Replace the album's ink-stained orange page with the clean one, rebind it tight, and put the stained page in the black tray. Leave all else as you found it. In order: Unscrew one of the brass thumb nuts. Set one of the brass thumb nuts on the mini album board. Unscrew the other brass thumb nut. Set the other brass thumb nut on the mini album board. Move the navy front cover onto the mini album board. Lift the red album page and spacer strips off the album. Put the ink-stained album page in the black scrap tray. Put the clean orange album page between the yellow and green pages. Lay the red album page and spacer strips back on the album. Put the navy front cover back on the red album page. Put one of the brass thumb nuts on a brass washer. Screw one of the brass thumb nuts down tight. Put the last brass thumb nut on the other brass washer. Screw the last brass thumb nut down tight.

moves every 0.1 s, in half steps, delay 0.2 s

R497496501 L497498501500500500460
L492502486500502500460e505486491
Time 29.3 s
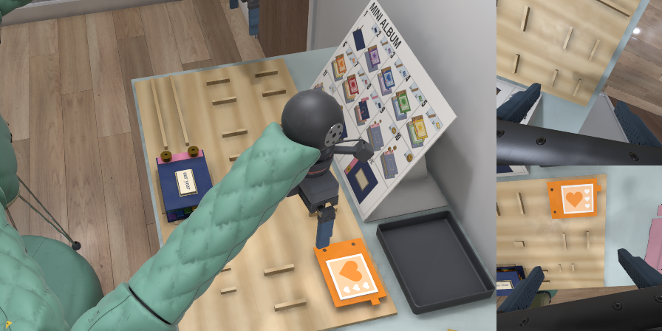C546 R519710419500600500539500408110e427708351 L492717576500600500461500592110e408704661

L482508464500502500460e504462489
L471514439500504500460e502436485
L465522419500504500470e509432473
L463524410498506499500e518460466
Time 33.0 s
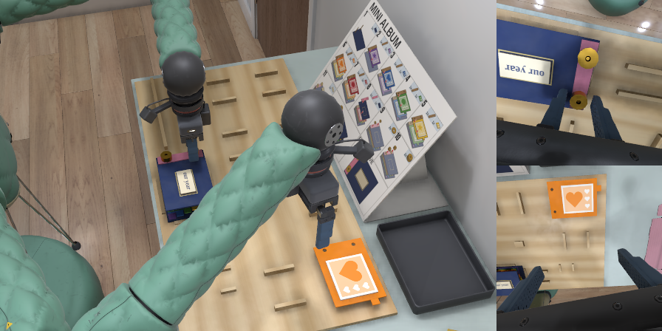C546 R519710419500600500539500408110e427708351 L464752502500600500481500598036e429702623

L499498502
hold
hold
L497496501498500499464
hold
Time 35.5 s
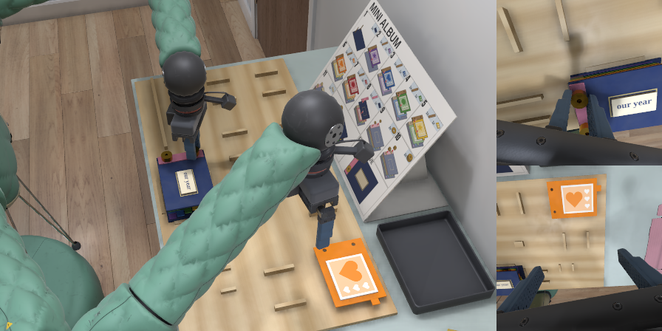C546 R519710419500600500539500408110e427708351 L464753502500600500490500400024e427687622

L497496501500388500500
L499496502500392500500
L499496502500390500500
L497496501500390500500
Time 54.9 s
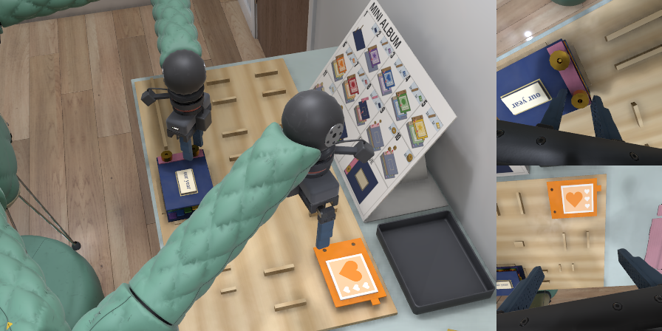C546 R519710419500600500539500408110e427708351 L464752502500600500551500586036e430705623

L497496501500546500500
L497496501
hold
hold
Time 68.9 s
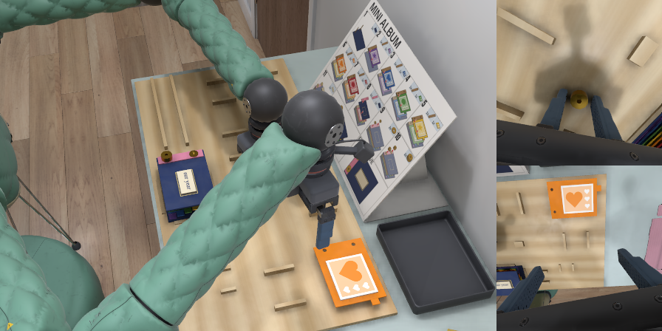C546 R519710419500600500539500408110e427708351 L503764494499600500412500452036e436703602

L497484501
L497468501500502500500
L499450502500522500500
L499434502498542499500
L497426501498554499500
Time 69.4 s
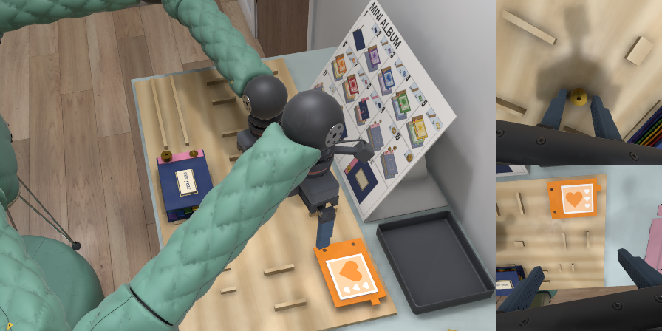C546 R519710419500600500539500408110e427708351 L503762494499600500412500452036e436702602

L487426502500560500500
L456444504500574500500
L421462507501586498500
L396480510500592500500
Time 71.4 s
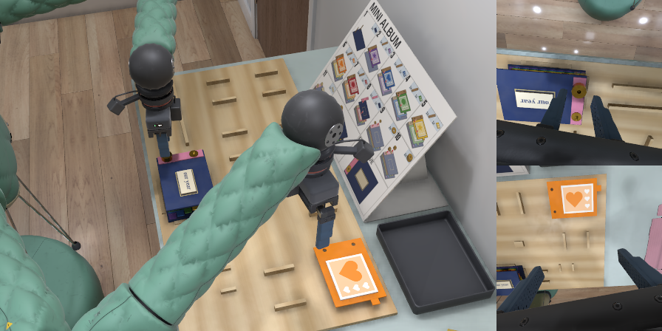C546 R519710419500600500539500408110e427708351 L450747498500600500492500600036e430701622

hold
hold
hold
L499498502500500500464
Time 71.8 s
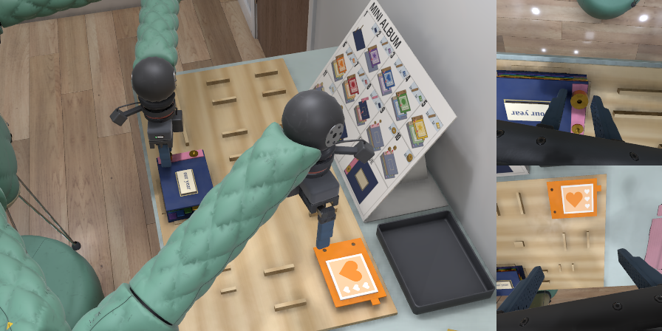C546 R519710419500600500539500408110e427708351 L450753498500600500494500600036e430705622

hold
L497496501
hold
L497496501498492499500
L497496501498454499500
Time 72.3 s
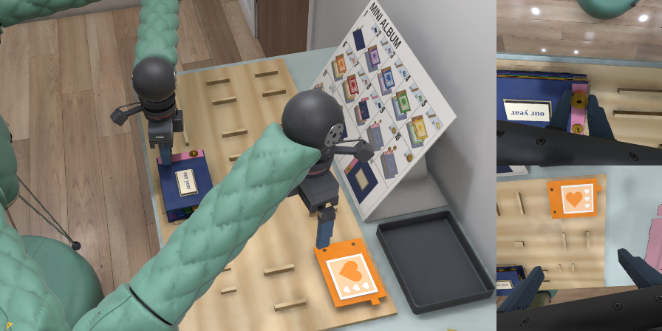C546 R519710419500600500539500408110e427708351 L450753498500600501494499600023e430705622

L497496501500414500500
L497496501500394500500e500484496
L499496502500390500500
L499496502500386500500
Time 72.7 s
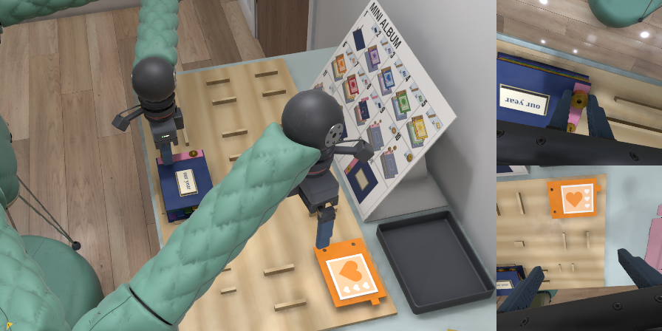C546 R519710419500600500539500408110e427708351 L450753498500600500463500593023e430704622

L499496502500388500500
L497496501500390500500
L497496501500390500500
L497496501500390500500
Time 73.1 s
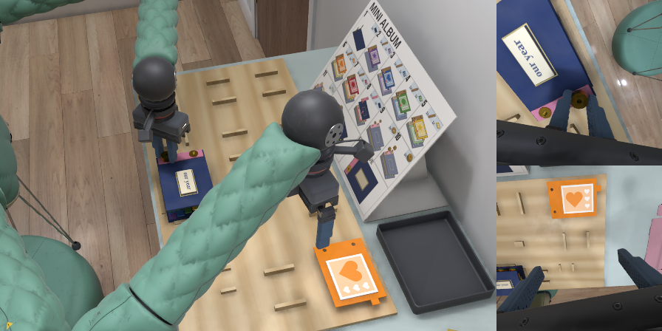C546 R519710419500600500539500408110e427708351 L450753498500600500407500536023e429699623

L497496501500388500500
L498496499501390498500
L500496500500390500500
L499496502500388500500
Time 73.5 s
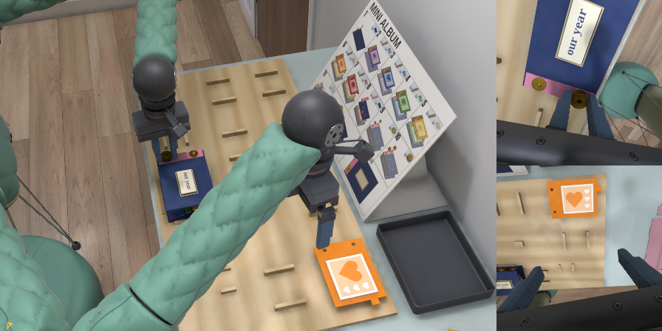C546 R519710419500600500539500408110e427708351 L449753498500600500410500456023e429695623

L497496501500390500500e498474492
L497496501501388498500
L497496501500388500500
L499496502500390500500
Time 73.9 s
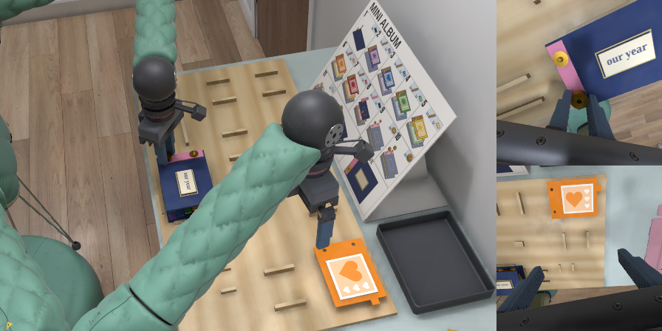C546 R519710419500600500539500408110e427708351 L450753498500600500470500405023e428689622

L499496502500388500500
L499496502500390500500
L499496502500390500500
L497496501500390500500
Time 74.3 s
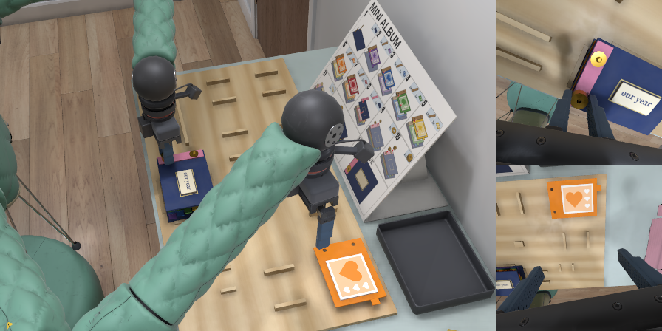C546 R519710419500600500539500408110e427708351 L450753498500600499550500413023e426683622

L496496502503396499500
L497496501502432501500
hold
hold
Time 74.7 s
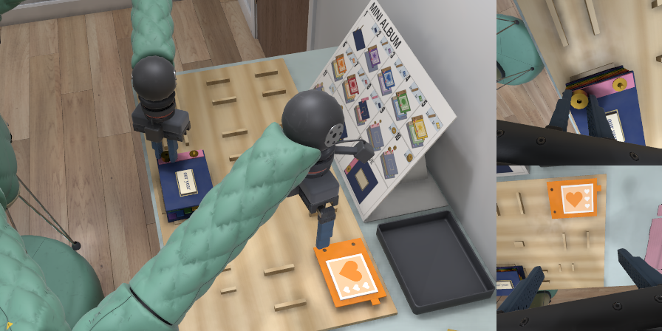C546 R519710419500600500539500408110e427708351 L450753498500600500597500476023e425675620

hold
L498496503500500500515
L497496501500500500513
L497496501
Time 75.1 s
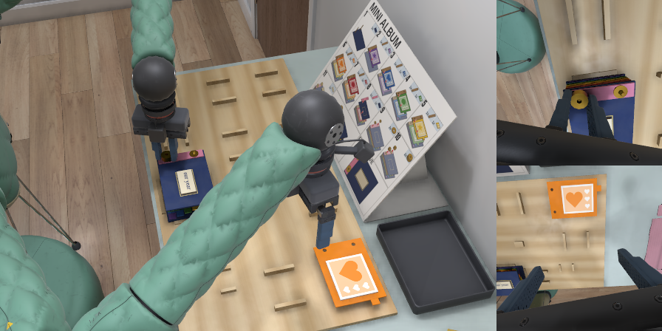C546 R519710419500600500539500408110e427708352 L450753498500600500599500486023e424674620

hold
L497498501500502500500
L497498501500538500500
L497496501500582500500
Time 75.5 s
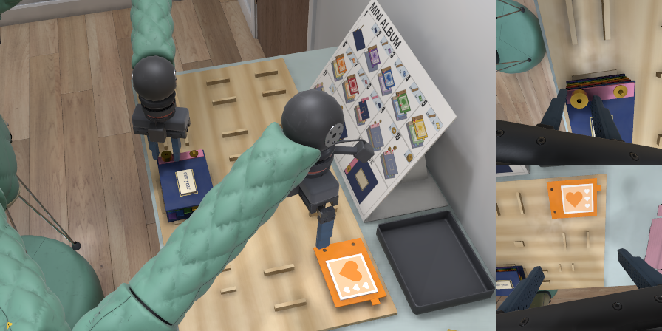C546 R519710419500600500539500408110e427708351 L450752498500600500599500486036e424674620

L498496503498604499500
L497498501498610499500
L497498501500610500500
L497498501500614500500
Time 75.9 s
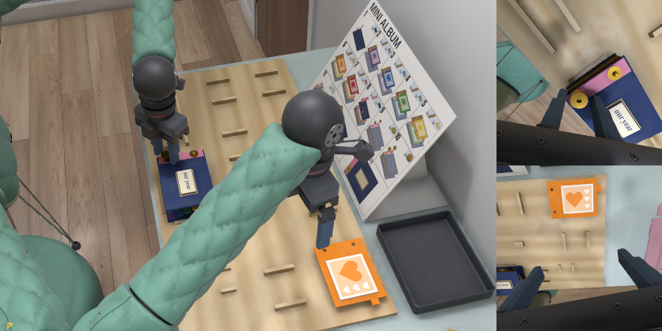C546 R519710419500600500539500408110e427708352 L450752498500600500574500433036e426680621

L497496501501614498500
L497498501500612500500
L497498501500614500500e508532498
L499498502498614499500
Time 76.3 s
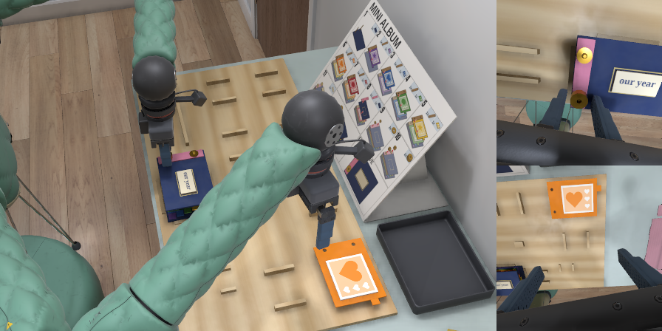C546 R519710419500600500539500408110e427708351 L450752498500600500501500400036e427687622

L497496501498612499500
L497498501500612500500
L497496501500614500500
L497498501500612500500
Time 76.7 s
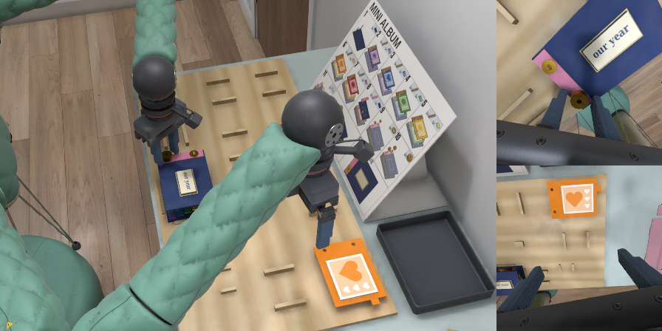C546 R519710419500600500539500408110e427708351 L450752498500600500426500432036e428692623

L497498501500612500500
L497498501500614500500
L497496501500612500500
L497496501500610500500
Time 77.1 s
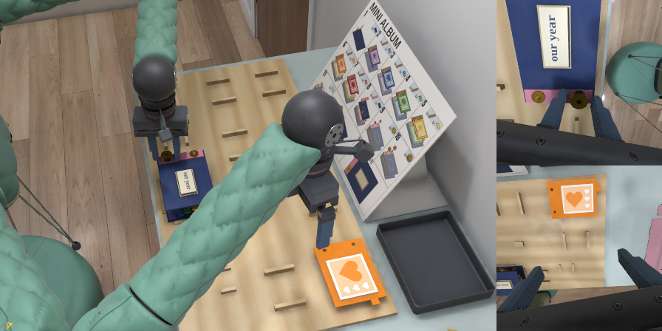C546 R519710419500600500539500408110e427708351 L450752498500600500401500510036e429698623

L497498501500612500500e504518498
L497498501500614500500
L497496501500612500500
L497498501500612500500
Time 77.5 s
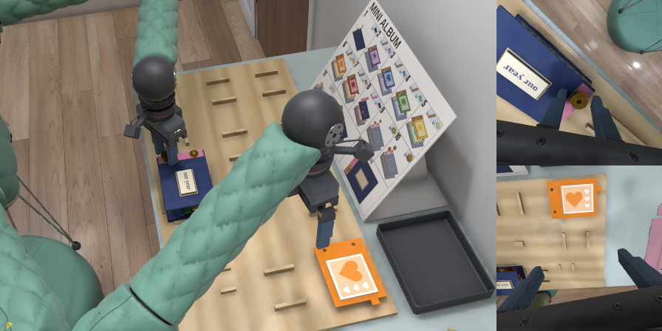C546 R519710419500600500539500408110e427708351 L450752498500600500440500580036e430702623

L497498501500612500500
L497498501500610500500
L497496501500612500500
L497496501500612500500
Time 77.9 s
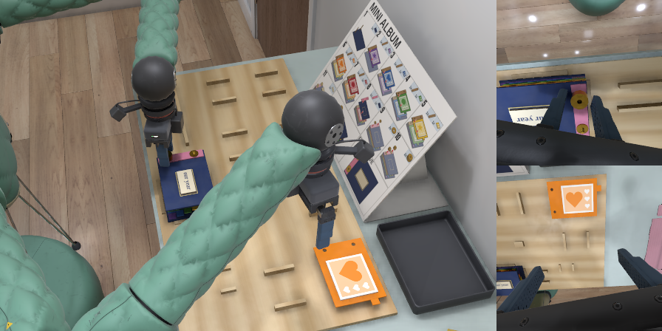C546 R519710419500600500539500408110e427708351 L450752498500600500519500598036e430705622

L497496501500612500500
L499498502500608500500
L499498502500574500500
L497498501500532500500
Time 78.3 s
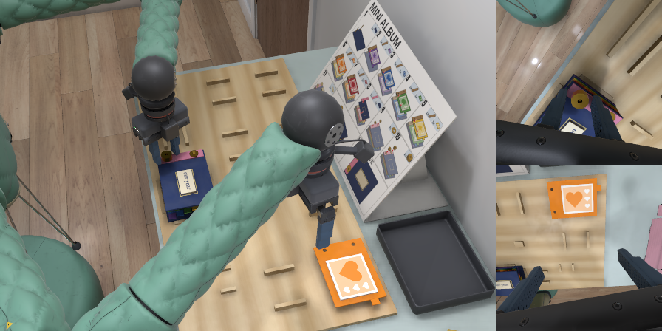C546 R519710419500600500539500408110e427708351 L450752498500600500585500553036e430708622

hold
hold
L497496501500498500464
hold
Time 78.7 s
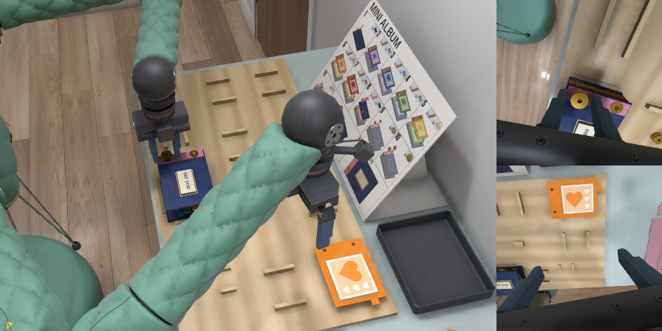C546 R519710419500600500539500408110e427708351 L450752498500600500595500531036e430709622

hold
hold
hold
hold
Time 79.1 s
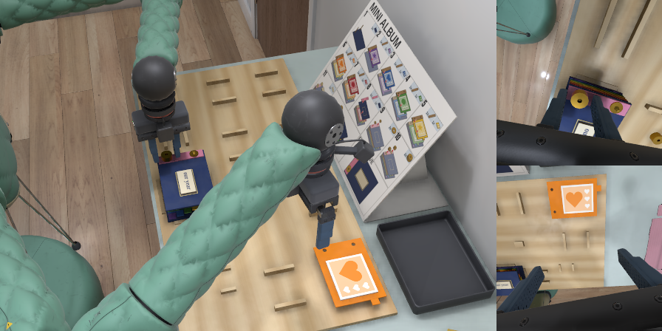C546 R519710419500600500539500408110e427708351 L450752498500600500595500532036e430709622

L497498501500498500500
L497498501500464500500
L497498501500418500500
L497498501500394500500
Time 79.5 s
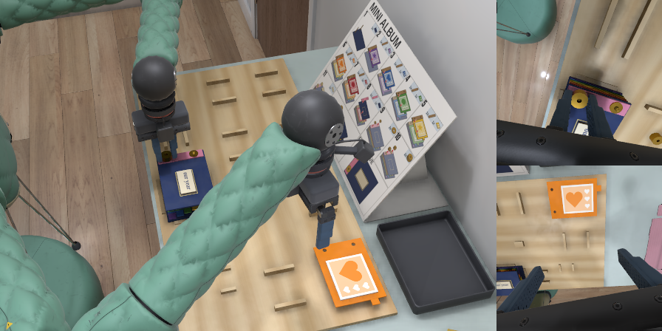C546 R519710419500600500539500408110e427708351 L450752498500600500594500535022e430709622

L497498501500390500500
L497498501500390500500
L497498501500386500500
L497498501500388500500
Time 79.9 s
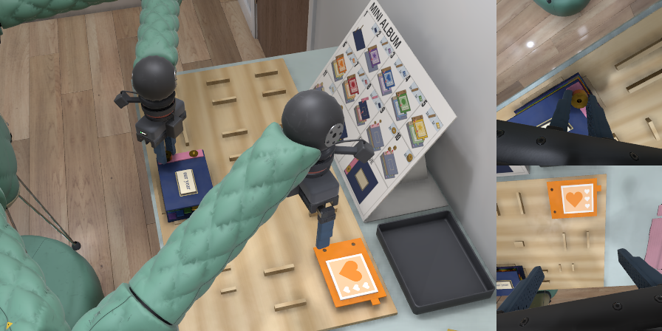C546 R519710419500600500539500408110e427708351 L450752498500600500553500585022e430707622

L497498501501386498500
L497498501501388498500e500484496
L497498501500388500500
L497498501500388500500
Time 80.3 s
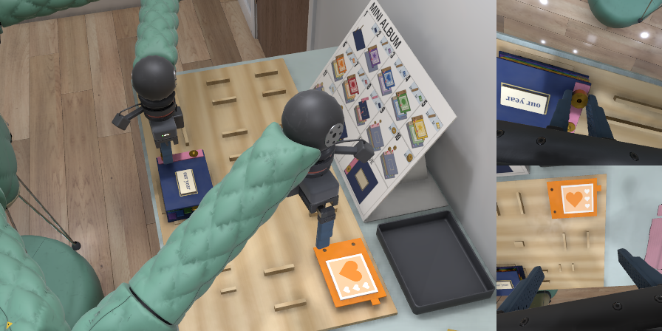C546 R519710419500600500539500408110e427708351 L450752498500600500462500593022e430704622

L497498501500386500500
L497498501500386500500
L497498501500386500500
L498498499500390500500
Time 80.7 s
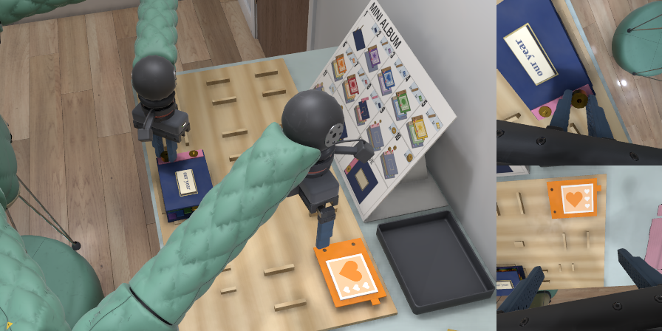C546 R519710419500600500539500408110e427708351 L450752498500600500406500534022e429700623

L498498499500386500500
L499498502500388500500e500480493
L499498502500386500500
L499498502500386500500
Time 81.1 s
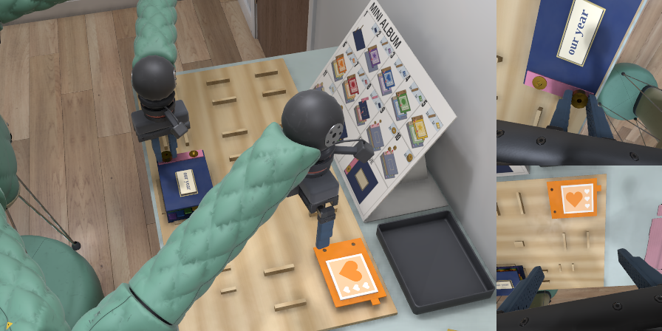C546 R519710419500600500539500408110e427708351 L449752498500600500411500454022e429696623

L497498501500388500500
L499498502500390500500
L499498502500388500500
L499498502500386500500
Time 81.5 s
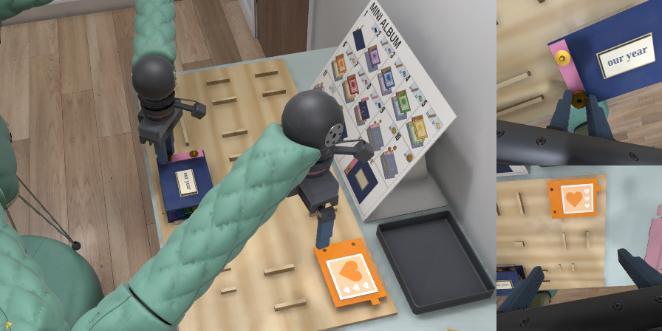C546 R519710419500600500539500408110e427708351 L450752498500600500464500407022e428690622

L499498502500388500500e497472489
L499498502500386500500
L499498502500386500500
L499498502500388500500
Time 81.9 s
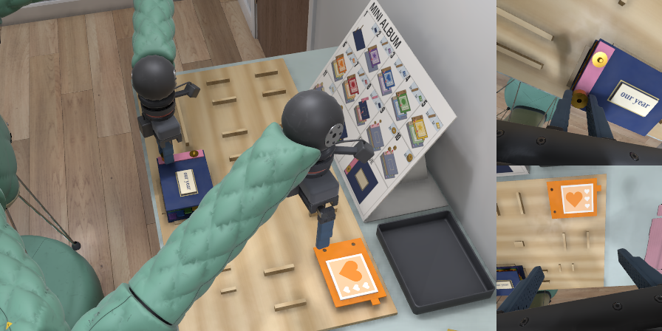C546 R519710419500600500539500408110e427708351 L450752498500600500554500416022e427684622

L498498503500390500500
L498498503502424501500
L496498502502470501500
L497498501
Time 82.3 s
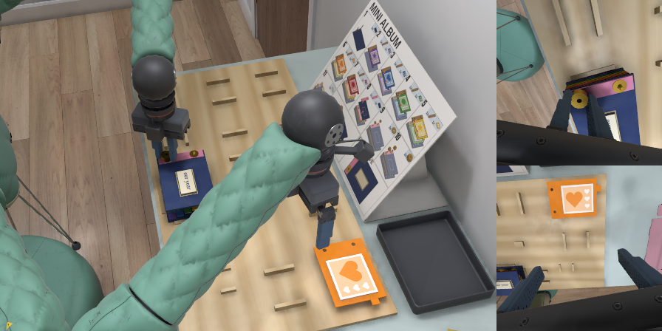C546 R519710419500600500539500408110e427708351 L450752498500600499598500479022e425676621

hold
L497498501500500500500
L497498501500500500515
L497498501500500500514
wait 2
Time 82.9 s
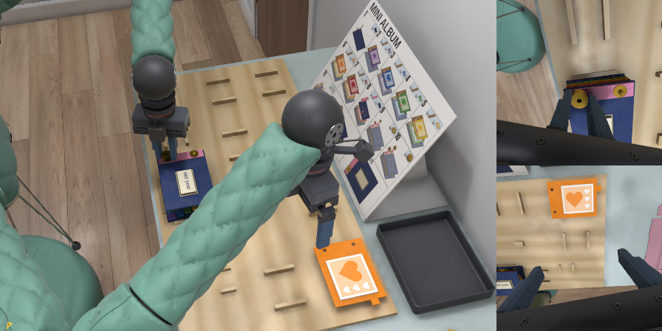C546 R519710419500600500539500408110e427708351 L450752498500600500599500486022e425675620

L497496501500510500500
L497496501500550500500
L497496501500590500500
L499498502500610500500
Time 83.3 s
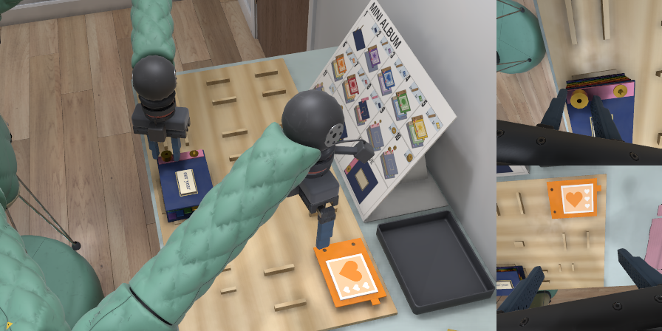C546 R519710419500600500539500408110e427708351 L450752498500600500599500485036e425675620

L499498502498614499500
L497498501498612499500
L495496501501610498500
L497496501501610498500
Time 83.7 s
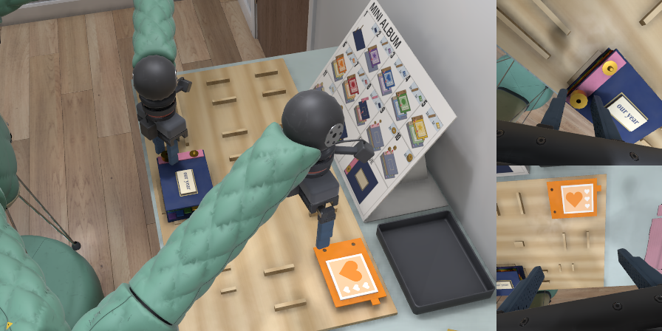C546 R519710419500600500539500408110e427708351 L450752498500600500561500421036e426683622

L497498501500614500500
L497498501500614500500
L497498501500614500500
L497498501500614500500e508530495
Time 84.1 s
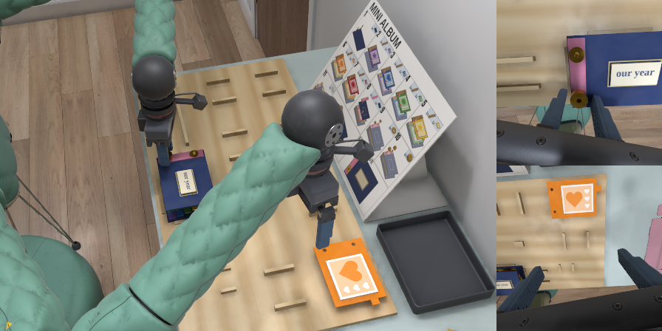C546 R519710419500600500539500408110e427708351 L450752498500600500484500401036e428689622

L497496501500612500500
L497498501500614500500
L497498501500612500500
L499498502500612500500
